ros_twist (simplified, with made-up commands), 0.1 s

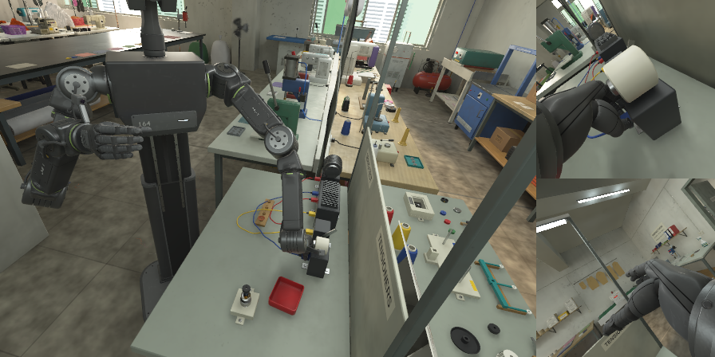R 461 -82 565, 21 98 2, 92 -20 33, 81, tips 13 -10 103, 18 89 104, 3 90 105, -11 90 102, -24 88 86. L 485 369 58, 9 19 -98, 76 -65 -6, 12, tips 9 -30 103, 16 -55 106, 0 -54 107, -12 -47 103, -23 -45 92. Base. Camera 1001 -85 798, -74 39 -54, 42 90 8

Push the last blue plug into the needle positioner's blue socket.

right_twist: {linear: {x: 0.000, y: 0.000, z: 0.000}, angular: {x: 0.00, y: 0.00, z: 0.00}}
right_gripper: {position: 0.081}
right_thumb: {thumb_x: 0.000, thumb_y: 0.000, thumb_z: 0.000}
right_index: {index_x: 0.000, index_y: 0.000, index_z: 0.000}
right_middle: {middle_x: 0.000, middle_y: 0.000, middle_z: 0.000}
right_ring: {ring_x: 0.000, ring_y: 0.000, ring_z: 0.000}
right_little: {little_x: 0.000, little_y: 0.000, little_z: 0.000}
left_twist: {linear: {x: -0.025, y: -0.019, z: -0.007}, angular: {x: 0.00, y: 0.00, z: 0.00}}
left_gripper: {position: 0.000}
left_thumb: {thumb_x: -0.018, thumb_y: 0.040, thumb_z: 0.077}
left_index: {index_x: 0.002, index_y: -0.033, index_z: 0.032}
left_middle: {middle_x: 0.000, middle_y: -0.016, middle_z: 0.018}
left_ring: {ring_x: 0.001, ring_y: -0.012, ring_z: 0.006}
left_little: {little_x: 0.000, little_y: 0.000, little_z: 0.000}
cmd_vel: {linear: {x: 0.000, y: 0.000}, angular: {z: 0.00}}
